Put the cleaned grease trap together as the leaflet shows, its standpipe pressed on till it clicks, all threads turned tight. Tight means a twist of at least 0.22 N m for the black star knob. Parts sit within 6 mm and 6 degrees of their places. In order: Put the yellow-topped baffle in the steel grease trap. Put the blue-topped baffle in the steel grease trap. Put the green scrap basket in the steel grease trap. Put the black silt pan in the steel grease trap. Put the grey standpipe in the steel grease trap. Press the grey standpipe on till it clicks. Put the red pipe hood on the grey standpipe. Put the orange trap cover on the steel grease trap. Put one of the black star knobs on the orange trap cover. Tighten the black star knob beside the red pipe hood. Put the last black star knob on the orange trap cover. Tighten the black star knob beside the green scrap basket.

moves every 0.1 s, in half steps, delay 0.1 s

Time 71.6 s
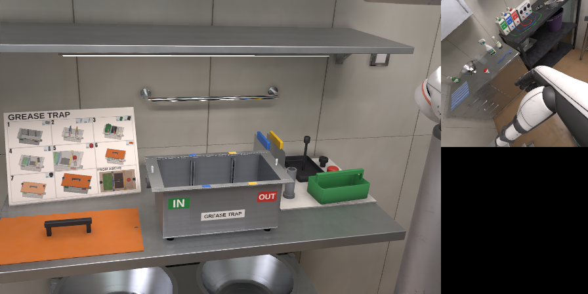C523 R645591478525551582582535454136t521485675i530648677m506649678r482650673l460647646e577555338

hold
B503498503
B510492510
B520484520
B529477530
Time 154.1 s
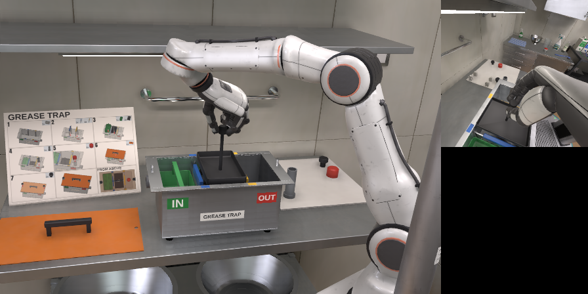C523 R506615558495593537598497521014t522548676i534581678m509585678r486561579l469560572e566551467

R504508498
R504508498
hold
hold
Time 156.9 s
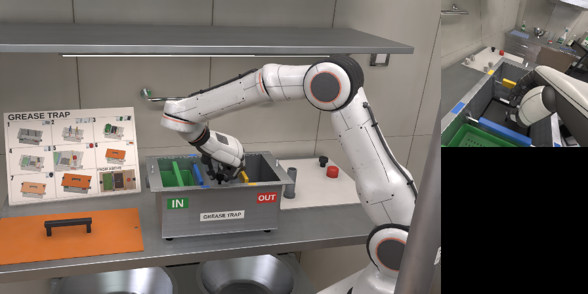C523 R507652558496593535598496522017t523546676i534583678m509586678r486561579l469560572e559555472

Rt500498500i500503500m500503500
Rt500495500i500507500m500505500r500498505l501498504
Rt499496500l500498504
Rt499498500i500505500r500497510l501497508
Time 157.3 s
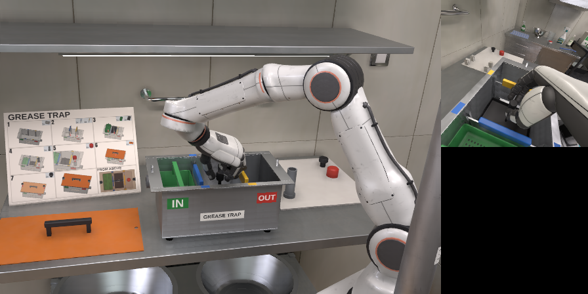C523 R507652558496593536598496522026t522542676i534588678m509590678r486560582l469558574e559555472

R503496499r500499506l500499505
R503486499r500500505l500500505
R503472499t500497500i500503500m500503500r500500503l500500502
R504450501t500492500i500509500m500509500r500500503l501500502
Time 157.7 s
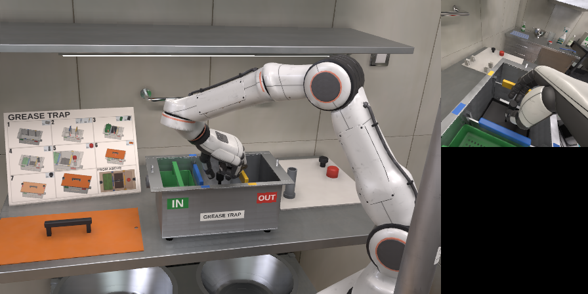C523 R507650558496593536598496522030t522541676i534592678m509592678r486559589l469557581e559555471

R511434505498496499500t500491500l501500502
R537434524491482496500r500499502l501500502
R564446545481464492500r500499502l500499502
R582464557476452489500
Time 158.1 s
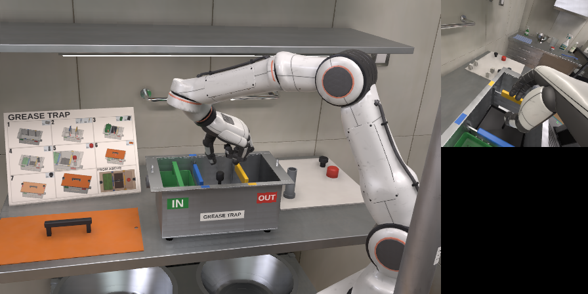C523 R513636562494596528593495535047t521532676i534600678m509601678r486558593l470556584e568550469

R584480558478450486500l501499501
R583492560481448482500
R578500557482448481500
R575504553484448480500
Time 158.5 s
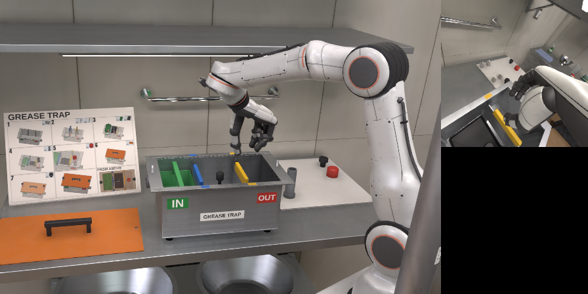C523 R529634573497599511575495565048t521532676i534601678m509601678r486557594l470555585e577547468

R574506552487448477500
R572510551491448474500
R571516552493446474500
R574522552493446474500
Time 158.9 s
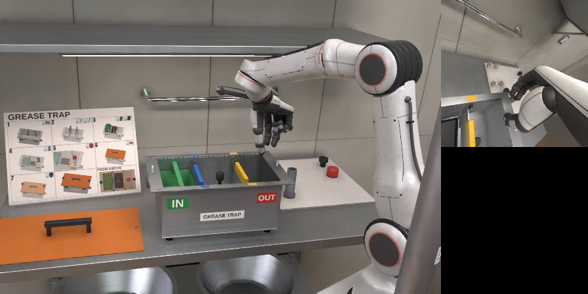C523 R545636584512599502543493590048t521532676i534601678m509601678r486557594l470555585e583546468

R575526550498448474500
R571538545502452475500
R565546539503458478500
R549552528503470485500
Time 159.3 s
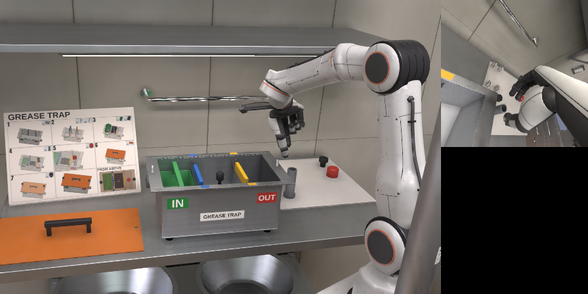C523 R561643594529595506506492600048t521532676i534601678m509601678r486557594l470555585e587545470

R529548517504484493500
R511530505504494498500
R504512498
hold
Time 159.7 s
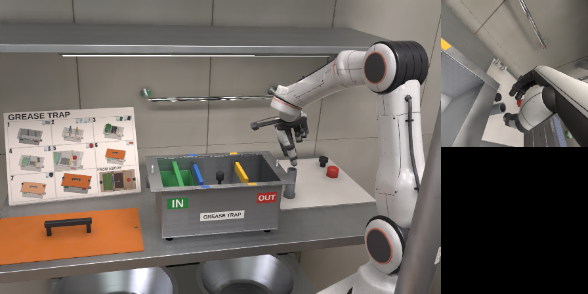C523 R567651598533594510495491599048t521532676i534601678m509601678r486557594l470555585e588546473

hold
R500498500
hold
R503508499
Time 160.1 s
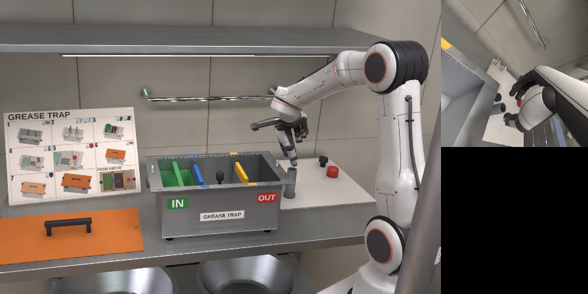C523 R567651598533594511495490599048t521532676i534601678m509601678r486557594l470555585e588546472

R504528501500498500500
R506540502
R506540502
R506532502t500505500i500496500m500495500
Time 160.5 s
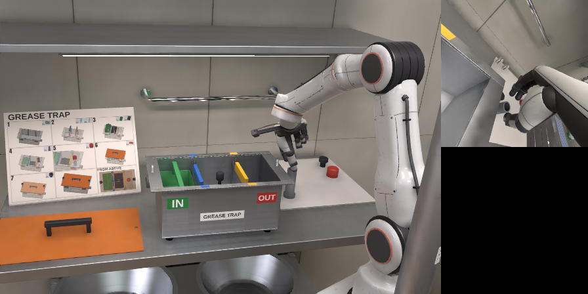C523 R567657598533594511494491599048t521532676i534601678m509601678r486557594l470555585e587547475

R506526502
R504520501i500496500
R504516498t500502500i500499500
R504510498t500508499i499496500m500496499r500500497l500500497
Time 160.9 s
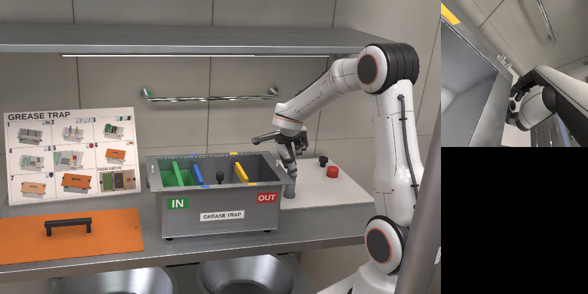C523 R568663599533594511494491599039t522536676i534596678m509596678r486557594l470555585e586548478

R503506499t500503500i500496500m500495500r500499500l499500500
Rt500503500i500496500r500500501l500500501
Rt500502501i501496501m500496501
Ri500496500m500495500
